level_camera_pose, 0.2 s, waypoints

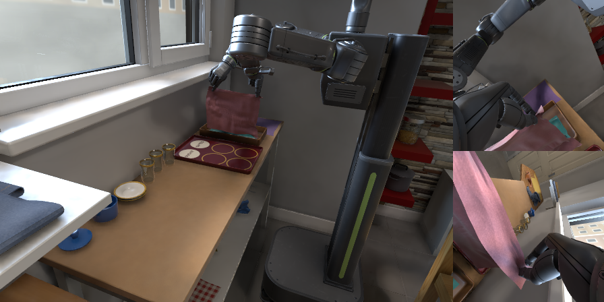R -43 270 1190, -46 87 16, -34 0 -94, 0, tips 12 29 105, 14 41 105, 5 38 53, -9 36 47, -18 35 42. L 143 264 1121, 8 98 19, -30 20 -93, 0, tips 12 -31 105, 14 -42 105, 5 -38 53, -8 -36 47, -18 -35 43. Base. Camera 514, 2 43 90, 100 -5 0
R489568548454587516466500406000t500500500i500500500m500500500r500500500l500500500 L536566530508598519470520407000t500500500i500500500m500500500r500500500l500500500 B500500500

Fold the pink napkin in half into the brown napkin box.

R493567561453586517466500406000t502519492i504481490 L540565544507598519470521407001t503477490i504520490r500501501
